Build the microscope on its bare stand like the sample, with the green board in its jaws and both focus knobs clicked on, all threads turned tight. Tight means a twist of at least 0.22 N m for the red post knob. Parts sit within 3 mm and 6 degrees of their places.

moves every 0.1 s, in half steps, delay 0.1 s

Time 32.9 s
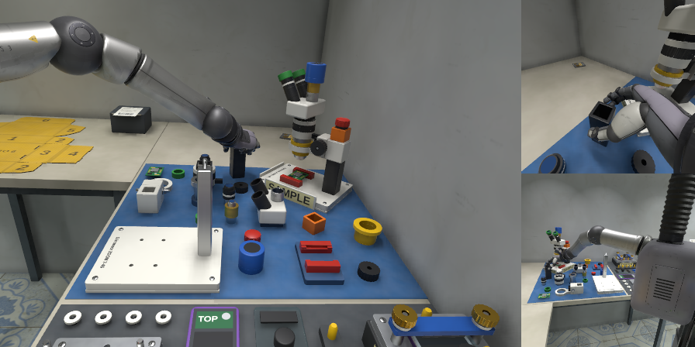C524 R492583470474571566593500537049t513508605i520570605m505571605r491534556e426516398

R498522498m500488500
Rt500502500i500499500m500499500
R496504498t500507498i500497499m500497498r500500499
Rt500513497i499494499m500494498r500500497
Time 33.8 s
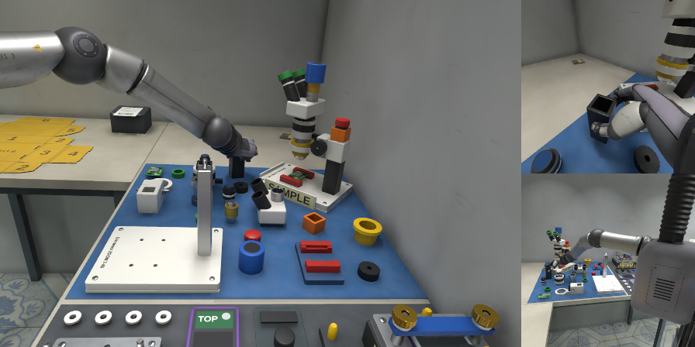C524 R491586470474571566593500537031t513518604i520561605m506561605r491534551e427519398

R498490500
R498476498r500500498
R498458498
R496440498
R496436498r500501498
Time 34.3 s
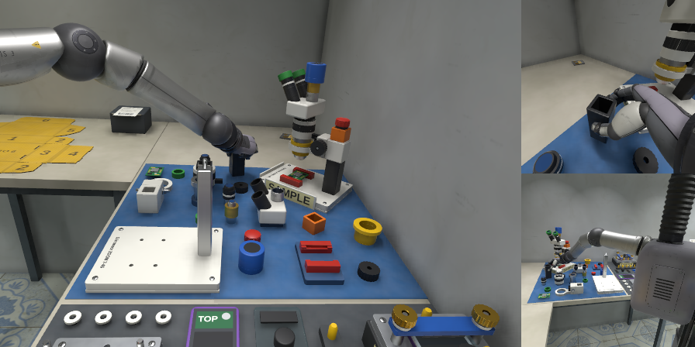C524 R492583470474571566593500537031t512518604i520561605m506561605r491534549e426515398

R498442498
R498460498
R498476500
Rt502516496r500501499
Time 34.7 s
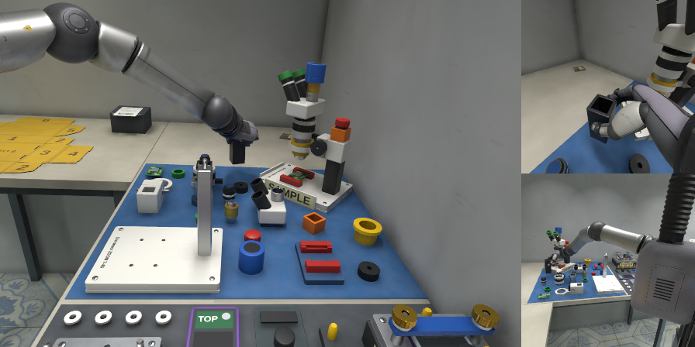C524 R492575469474571566593500536031t512518604i520561605m506561605r491535548e425509398

hold
hold
hold
R498488498e500490500
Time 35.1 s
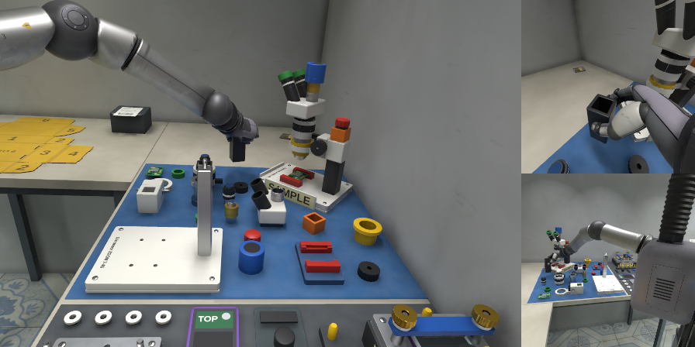C524 R492574470474571566593500537031t513518604i520561605m506562605r491536547e425509398

R498472498e500474500
R496452498e498454500
R496436500e498442500
R496428500e498436500
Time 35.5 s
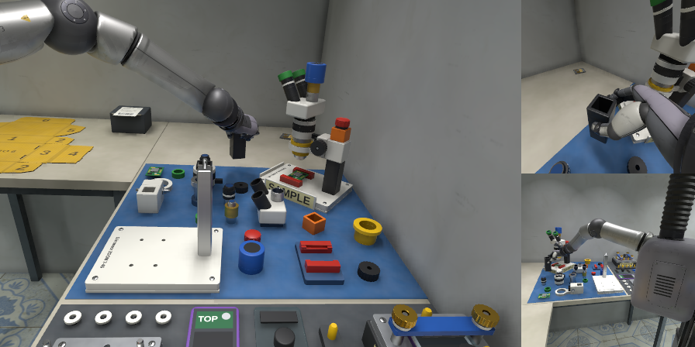C524 R492569469474571566593500537031t513518604i520561605m506562605r491536547e424503398

R498428500e498436500
R498434498e500438500
R498446498e502446500
R496464498e502462500
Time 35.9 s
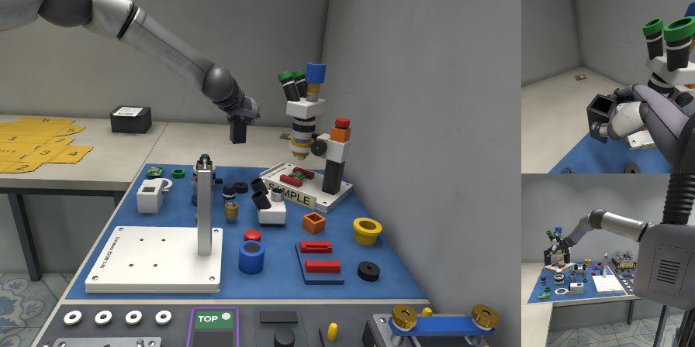C524 R492558470474571566593500537031t513518604i520561605m506562605r491536547e424493398

hold
hold
R498496500
hold
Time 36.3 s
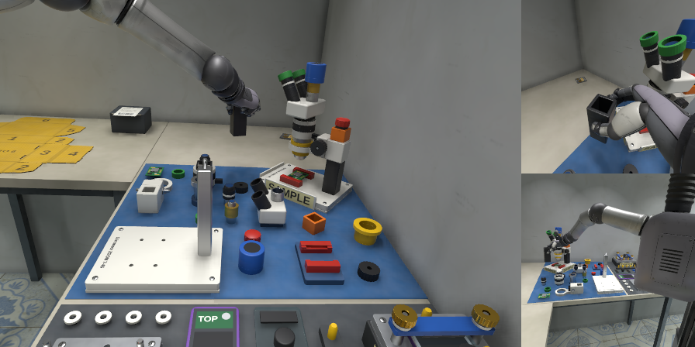C524 R491556470474571566593500537031t513518604i520561605m506562605r491536547e425491398

hold
hold
R495486484
R494474466
R490456432500502500500
